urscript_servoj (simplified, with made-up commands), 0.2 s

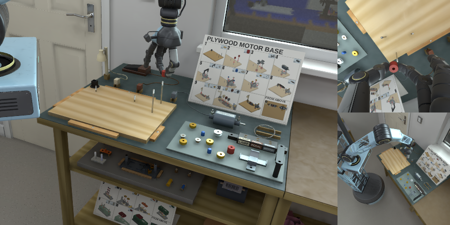R joints 0 47 41 105 -44 45 -39, 624 327 160, 0 -1 -100, -24 97 -1, 17, tips 0 -22 175, 30 94 176, 0 19 178, -30 99 174. Torso joints 600. Base. Camera 206 -774 615, 33 81 -48, 94 -33 8
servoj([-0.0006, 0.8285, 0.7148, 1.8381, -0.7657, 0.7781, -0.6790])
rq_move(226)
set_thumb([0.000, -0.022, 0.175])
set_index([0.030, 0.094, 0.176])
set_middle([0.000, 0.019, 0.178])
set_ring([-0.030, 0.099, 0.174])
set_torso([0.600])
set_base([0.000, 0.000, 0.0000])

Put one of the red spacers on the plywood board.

servoj([-0.0194, 0.8333, 0.7151, 1.8241, -0.7619, 0.7824, -0.6699])
rq_move(251)
set_thumb([0.000, -0.012, 0.172])
set_index([0.030, 0.095, 0.176])
set_middle([0.000, 0.002, 0.172])
set_ring([-0.030, 0.095, 0.176])
set_base([0.000, 0.000, -0.0005])
